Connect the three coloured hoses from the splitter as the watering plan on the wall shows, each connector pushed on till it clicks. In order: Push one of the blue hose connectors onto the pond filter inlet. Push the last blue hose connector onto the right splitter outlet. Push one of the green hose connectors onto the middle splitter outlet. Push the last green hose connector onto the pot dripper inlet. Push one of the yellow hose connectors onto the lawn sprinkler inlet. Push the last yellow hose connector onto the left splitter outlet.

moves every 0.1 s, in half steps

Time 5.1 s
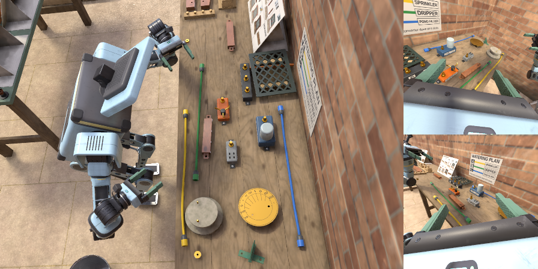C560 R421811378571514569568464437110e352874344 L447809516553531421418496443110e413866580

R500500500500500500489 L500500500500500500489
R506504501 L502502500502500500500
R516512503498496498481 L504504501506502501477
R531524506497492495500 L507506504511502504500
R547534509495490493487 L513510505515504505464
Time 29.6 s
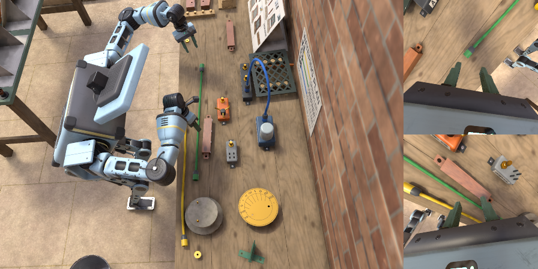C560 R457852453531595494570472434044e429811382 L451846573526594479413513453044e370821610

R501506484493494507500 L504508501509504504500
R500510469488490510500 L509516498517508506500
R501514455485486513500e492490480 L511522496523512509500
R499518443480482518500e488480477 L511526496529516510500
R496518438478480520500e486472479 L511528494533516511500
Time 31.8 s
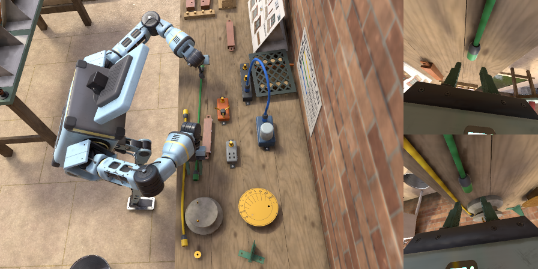C560 R455866401498581442600500496044e421800369 L461866568502581559400500504044e405812588

hold
R500510502 L500510500
R498522502 L500520502500502500500e500494498
R496538499 L501534506e500494498
R496550499 L501542506e502502498
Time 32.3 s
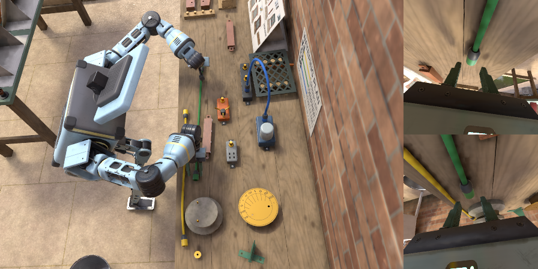C560 R454872401497581442600500496044e421802369 L461872569503581559400500504044e405811588

R498552500 L501546504
R500542502 L502540502
R498530500 L500530500
R498516500 L498516500
R500506500 L500508500
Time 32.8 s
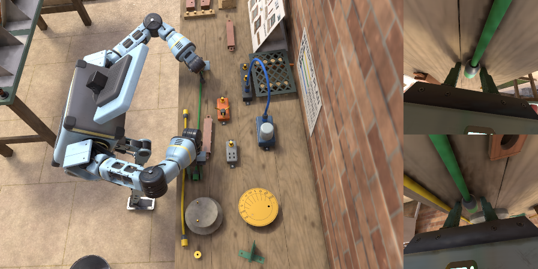C560 R454880401498581441600500496044e423807370 L461879569503580559400501504044e406814587

hold
hold
R500506500500500500490 L500508500498500502490
hold
L500508500
hold
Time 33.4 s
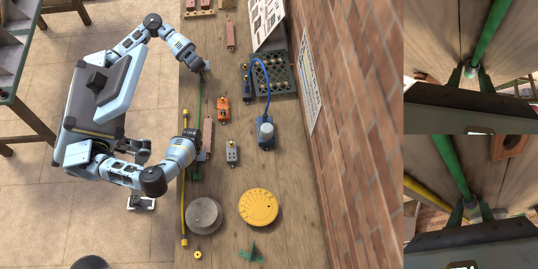C560 R453880402497581441600500496035e424807370 L461879569503581559400501504035e406814587

R502506498500500498465 L500508500500500502464
hold
hold
R504506499502500500500
hold
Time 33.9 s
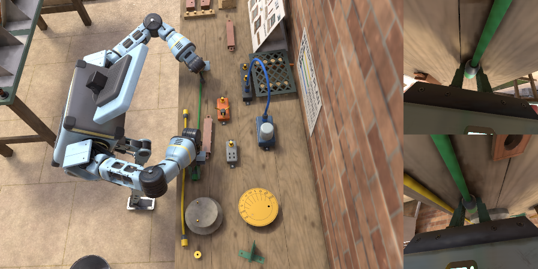C560 R453880402497581441600500496026e424807370 L461879569503581559400501504026e406814587

hold
hold
R502500498 L500500502
R502490500502500498500 L500490502498500500500
R499478506507500493500 L499478504493500495500
R495466513513502488500 L498466508486498489500
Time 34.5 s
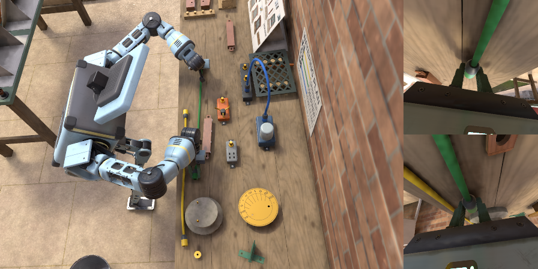C560 R453877402500583444600497496026e422806369 L461876569505583556400503504026e404813589

R496464520520502484500 L497464514478498485500
R497466524524502480500 L499466514473498482500
R499470524527504479500 L504470513471496482500
R503472525529506477500 L508472512469496482500
R507472524529508477500 L512474511467494481500
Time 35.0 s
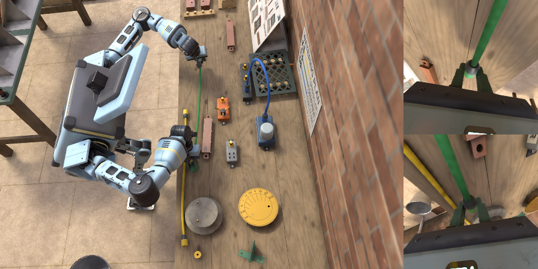C560 R453868409516592465597479489026e416802360 L462867573519592533402521498026e391813599

R509472524529508477500 L515476507467494479500
R514472523529510477500e474494468 L522478504469492480500
R516474520529512477500e475494473 L526478501469492482500
R521476518529512477500 L531478498469490482500
R523476519529514479500 L533480496469490482500
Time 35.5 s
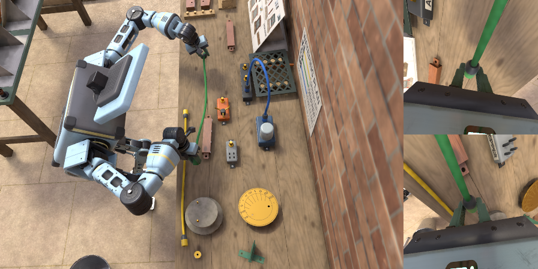C560 R458861415533594488589465471026e410801352 L469861574535593508408536482026e382816605

R525478517529516479500 L536482493469488482500
R527478516529516479500 L541484490469488484500
R531480516527516479500 L546486487469486484500e502498498
R533484517526518481500 L548486483471486484500
R537486520526520483500 L549486477470484486500
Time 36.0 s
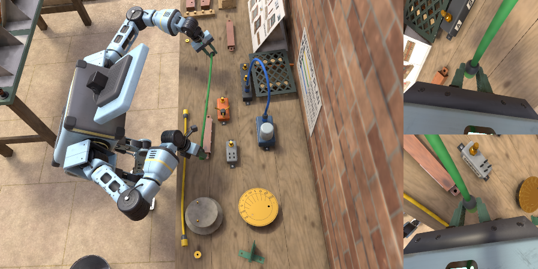C560 R466856419549587505575460447026e407804347 L481857570549586487418541460026e382817605

R538486522528522483500 L553490472470484488500
R542488525528522483500 L553492468470484488500
R544490525526522483500 L557492462472482488500
R546492526526522483500e517506518 L557492460471482490500
R546496526526524485500 L557494458471482492500
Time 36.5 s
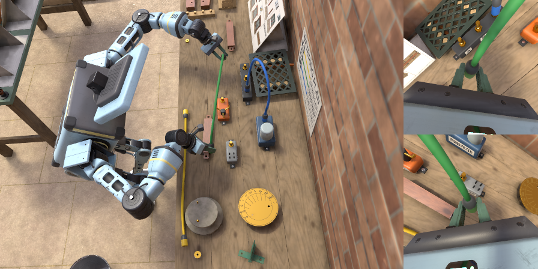C560 R478853426564576513555467424026e410807349 L496854561561575474430534437026e389818601

R550498524525524487500 L560496455471480492500
R550502526525524487500 L562498453473480494500
R552504525527526487500 L563500451475480495500
R553506523527526489500 L563500449474478497500
R555510523524526491500 L561504449474478499500e545500458
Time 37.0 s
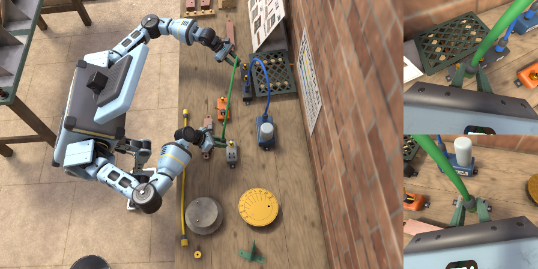C560 R492854433574566513532483407026e417813356 L514854548569565468446518418026e401821593

R555514523524528491500 L561504449474478499500
R553516521522526490500 L557504450475480501500
R545516517520522492500e522520533 L547506456479482502500
R532512513515516495500 L535502468485486501500
R519506508509510498500 L522502480492492500500
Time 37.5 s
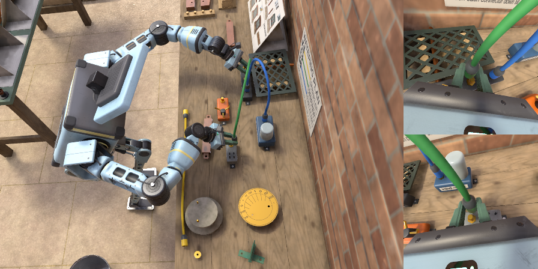C560 R504858438580559509511499401026e423819365 L527855537574559468460501408026e413822581

R509502506504504499500 L510502490
hold
hold
hold
R494500501 L496500499
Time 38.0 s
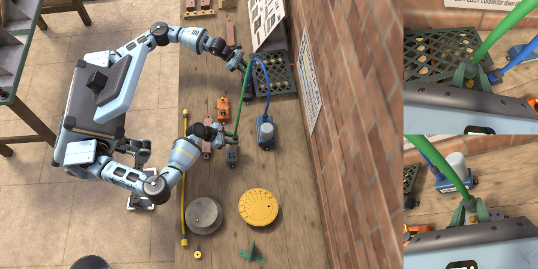C560 R505858438580559509510500401026e424819367 L527856536574559468460500408026e414822579

R489502502 L492500498
R483506503 L486502499
R479508504 L482506498
R480512506 L484512497
R485516505 L488516498
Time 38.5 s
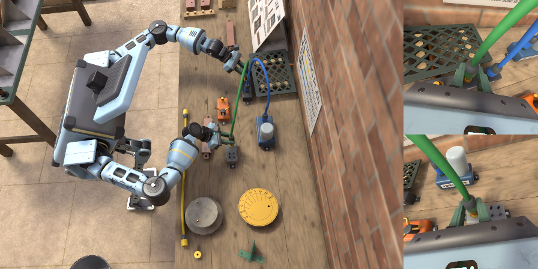C560 R500860440580559509511500401026e424821366 L524857535574559468460501408026e412822582

R491522502 L492522500
R496524501 L496524499
R498524500 L500522500
R500520502 L500518500
R500518502 L500516498
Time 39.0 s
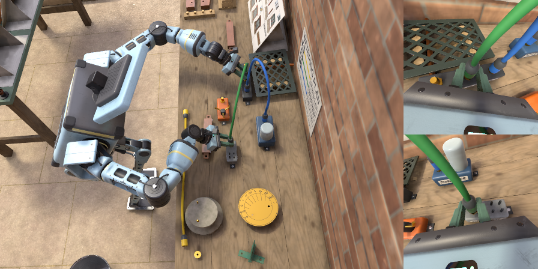C560 R499865439581558508510500401026e424824365 L523862535575558468460501408026e411824583

R500518502 L500516498
R500512502 L500514498500500502500
hold
hold
hold
R500514502 L500512500
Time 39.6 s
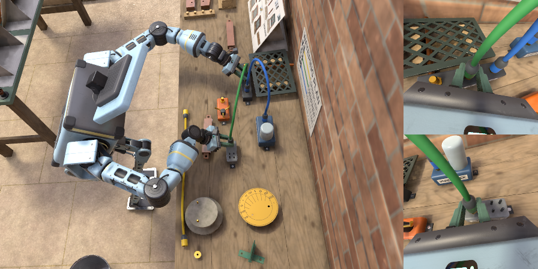C560 R499866439581558508510500401026e424824365 L523863535575558468460500408026e411825583

R500520502 L500518500
R500530500e503506505 L500528500
R500540500 L500536500e505510497
R500546500 L500542500e503506496
R500542500 L500546500
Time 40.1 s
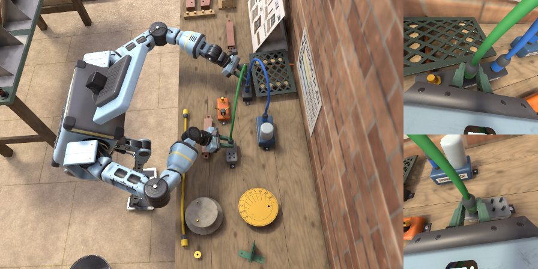C560 R499868439582556509510500401026e424826366 L523865535576556468460501408026e411826583

R500540500
hold
R502526500499500506500
hold
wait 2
R502518500 L500522500
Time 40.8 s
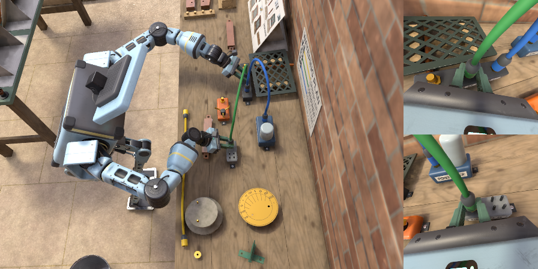C560 R499870439582556509510500401026e424827365 L523866535576556468461501408026e411826583

R502508500 L500512500
R502500500 L500502500
R502492500 L500494500
R502490500 L500490500
hold
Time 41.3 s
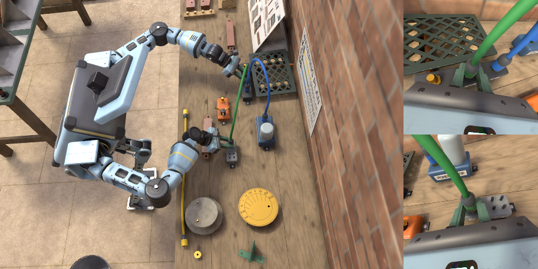C560 R499870439580559508510500401026e424826365 L523866535574559468460500408026e411825583

hold
hold
R500498500 L500498500
R500504500500500500515 L500504500500500500515
R500504500500500500514 L500504500500500500514
R500502500
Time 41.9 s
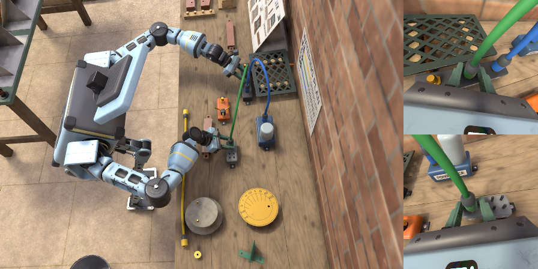C560 R499870439580559508510500401040e424826366 L523865535574559468460500408040e412825582

R492496498 L493500505
R484488499 L484492507
R472478496 L471480511
R461472490498498502504e486478477 L463474511504502501504
R453472480495494505500e480468469 L454474507507504505500
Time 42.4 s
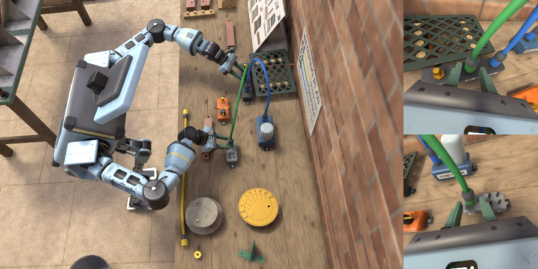C560 R493866438580559509511500401044e422823362 L518862537574559468460501408042e407823587

R451474468490490508500 L447480498511508508500
R452482454485486511500 L445488487518512512500
R453488442481482514500 L445498479524516515500
R455490432478480518500 L446502473525516517500
R454490425476478518500 L447504471527518520500
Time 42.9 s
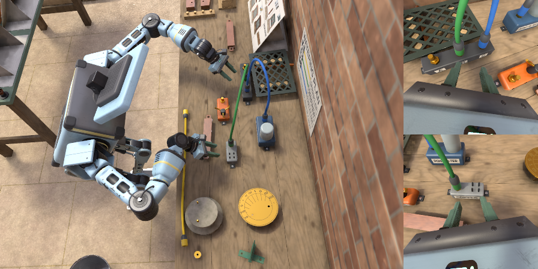C560 R480861425572569510526487404044e411816349 L503859533563573472450511414044e403817590

R452490423476478518500 L447504469527518520500e509468484
R453490421476480518500 L447504471527518520500
R453490419476480518500e436486452 L447502471527518518500
R453490419478478520500 L447504471527518518500
R453490417478478520500 L449502471527518518500
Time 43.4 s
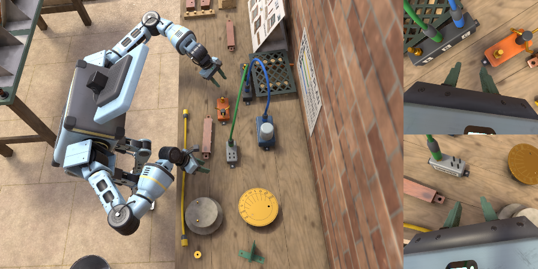C560 R467858403558581507548473416044e394813335 L488860525545588484433521429044e406809586

R454492415476480518500 L449502471527518520500
R456492414476480518500 L449504469527516520500
R458492414476480518500 L449504469527516518500
R458494414476478518500 L451502472527518518500e521470457
R460496414476478518500 L451502472527518520500
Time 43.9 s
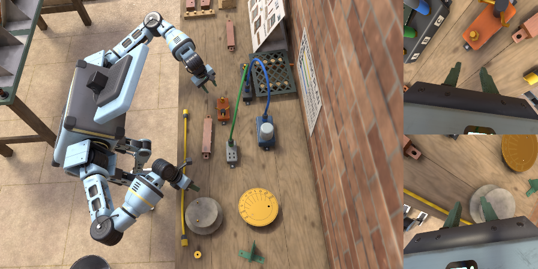C560 R455856380544590498568466435044e378816326 L475861517528596501419524446044e412803576

R464498417476480518500 L451504472527518520500
R468500418476480520500 L449506471527518518500
R469502418478478520500 L451504470525518517500
R473504421478478518500 L453504470525516517500
R477508424476478518500 L453506470527516518500
